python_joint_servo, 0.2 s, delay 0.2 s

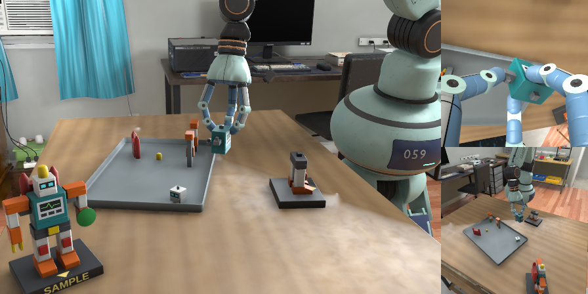R joints 76 33 100 30 39 -74, 165 -529 136, 22 -11 -97, 89 -39 25, 29, tips 0 -21 146, 20 11 146, -21 12 146. Torso joints 269. Base. Camera 1053 -667 423, -93 14 -35, 14 99 1
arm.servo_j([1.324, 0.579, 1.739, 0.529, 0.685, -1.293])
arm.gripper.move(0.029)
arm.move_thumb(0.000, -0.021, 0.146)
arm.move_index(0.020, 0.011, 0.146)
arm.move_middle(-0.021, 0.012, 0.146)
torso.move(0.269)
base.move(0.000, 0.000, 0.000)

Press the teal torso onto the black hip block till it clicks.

arm.servo_j([1.248, 0.409, 1.968, 0.612, 0.677, -1.544])
arm.gripper.move(0.015)
arm.move_thumb(0.000, -0.009, 0.141)
arm.move_index(0.004, 0.004, 0.139)
arm.move_middle(-0.005, 0.005, 0.139)
